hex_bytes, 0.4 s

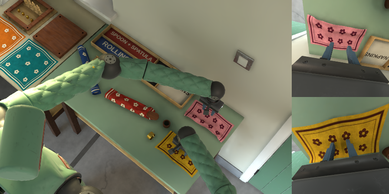R 191 1795 644, -1 100 0, -77 0 64, 36. L 325 1704 830, 0 100 0, -77 0 64, 42. Base. Camera 1809, 0 88 47, 100 0 0

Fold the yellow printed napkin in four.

7FF8038017FE808806C3A8008008008008008009F0800800800
